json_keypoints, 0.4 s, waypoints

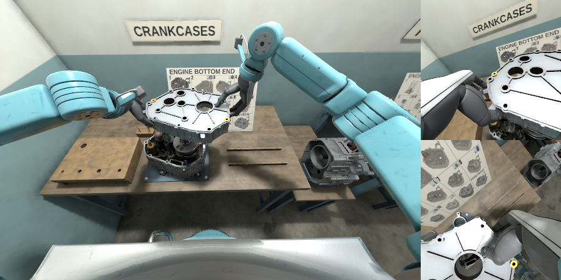R 511 -50 333, -5 78 -63, 7 -62 -78, 25, tips 14 27 122, 17 69 123, 3 64 125. L 472 197 325, 15 -31 -94, -90 -43 -1, 30, tips 15 -20 124, 15 -85 124, 7 -45 63. Base. Camera 125 -1 653, 61 -1 -79, -2 -100 0
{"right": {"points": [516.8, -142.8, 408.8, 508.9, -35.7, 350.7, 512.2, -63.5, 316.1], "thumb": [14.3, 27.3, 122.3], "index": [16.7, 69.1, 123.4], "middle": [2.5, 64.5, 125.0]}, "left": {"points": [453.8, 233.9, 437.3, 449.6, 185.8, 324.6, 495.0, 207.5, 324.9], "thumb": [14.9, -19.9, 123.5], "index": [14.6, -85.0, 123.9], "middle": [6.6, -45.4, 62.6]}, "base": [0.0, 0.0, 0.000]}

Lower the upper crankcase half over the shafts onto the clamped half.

{"right": {"points": [515.2, -60.5, 396.2, 507.2, 38.8, 327.7, 509.7, 19.4, 305.7], "thumb": [16.3, 73.3, 98.3], "index": [19.7, 37.1, 110.4], "middle": [4.4, 45.7, 115.0]}, "left": {"points": [453.1, 315.3, 424.7, 457.4, 270.9, 311.9, 489.0, 286.3, 312.6], "thumb": [21.5, -69.3, 100.4], "index": [24.0, -23.7, 96.3], "middle": [6.7, -45.5, 62.6]}, "base": [0.0, 0.1, 0.000]}
